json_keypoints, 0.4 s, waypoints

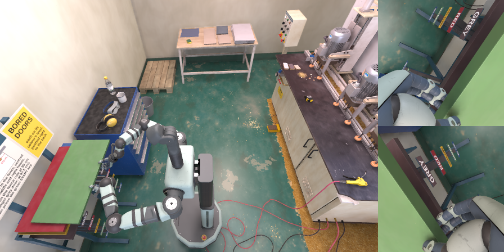R 650 -111 287, 98 18 -4, -4 1 -100, 18, tips 13 28 104, 19 58 106, 3 58 105, -11 59 102. L 647 66 286, 99 -14 -5, 5 -2 100, 19, tips 13 -25 104, 18 -56 107, 5 -57 106, -11 -57 103. Base. Camera -105 519 1452, 9 -64 -77, -100 -4 -8
{"right": {"points": [532.6, -133.5, 291.3, 651.3, -111.6, 305.6, 649.7, -111.2, 268.0], "thumb": [13.1, 27.9, 103.9], "index": [18.6, 57.9, 105.6], "middle": [3.5, 58.4, 105.0], "ring": [-10.6, 59.4, 102.0]}, "left": {"points": [528.7, 82.6, 292.1, 648.3, 65.4, 305.8, 646.5, 66.1, 266.9], "thumb": [13.0, -25.0, 103.6], "index": [18.3, -56.5, 106.6], "middle": [4.5, -56.6, 105.9], "ring": [-11.4, -56.6, 102.8]}, "base": [0.0, 0.0, 0.000]}

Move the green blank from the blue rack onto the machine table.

{"right": {"points": [549.9, -134.1, 281.0, 666.0, -111.4, 317.2, 668.9, -110.6, 256.5], "thumb": [13.1, 13.9, 103.9], "index": [17.6, 65.7, 104.6], "middle": [3.5, 67.1, 105.1], "ring": [-10.6, 67.4, 102.0]}, "left": {"points": [547.3, 83.2, 281.0, 664.5, 64.8, 316.4, 667.2, 66.2, 255.6], "thumb": [12.9, -14.2, 104.6], "index": [17.6, -66.4, 105.1], "middle": [3.5, -69.1, 104.7], "ring": [-10.1, -66.6, 101.9]}}
